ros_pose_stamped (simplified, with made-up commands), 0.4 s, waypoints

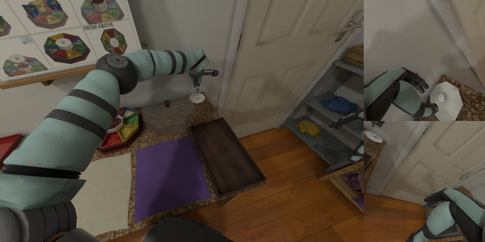R 480 -271 975, 0 0 -100, 100 0 0, 81, tips 13 -10 103, 18 89 104, 3 89 105. L 747 169 887, -1 1 -100, -94 -34 1, 34, tips 13 -16 104, 17 -63 105, 3 -63 105. Base. Head 20 36. Camera 203 29 1264, 60 28 -75, 33 -94 -9
right_pose: {position: {x: 0.4799, y: -0.2710, z: 0.9747}, orientation: {x: -0.707, y: -0.707, z: 0.001, w: 0.001}}
right_gripper: {position: 0.0806}
right_thumb: {thumb_x: 0.0126, thumb_y: -0.0103, thumb_z: 0.1033}
right_index: {index_x: 0.0178, index_y: 0.0890, index_z: 0.1043}
right_middle: {middle_x: 0.0034, middle_y: 0.0895, middle_z: 0.1053}
left_pose: {position: {x: 0.7470, y: 0.1693, z: 0.8865}, orientation: {x: 0.819, y: -0.573, z: -0.006, w: 0.001}}
left_gripper: {position: 0.0337}
left_thumb: {thumb_x: 0.0129, thumb_y: -0.0164, thumb_z: 0.1044}
left_index: {index_x: 0.0174, index_y: -0.0629, index_z: 0.1053}
left_middle: {middle_x: 0.0035, middle_y: -0.0625, middle_z: 0.1051}
base: {forward: 0.0000, left: 0.0000, turn_left: 0.000}
head: {pan: 0.351, tilt: 0.621}

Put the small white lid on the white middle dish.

right_pose: {position: {x: 0.4798, y: -0.2706, z: 0.9748}, orientation: {x: -0.707, y: -0.707, z: 0.001, w: 0.001}}
left_pose: {position: {x: 0.7584, y: 0.1720, z: 0.8351}, orientation: {x: 0.819, y: -0.574, z: -0.002, w: -0.002}}
left_thumb: {thumb_x: 0.0129, thumb_y: -0.0163, thumb_z: 0.1044}
left_middle: {middle_x: 0.0037, middle_y: -0.0629, middle_z: 0.1051}
base: {forward: 0.0000, left: -0.0002, turn_left: -0.001}
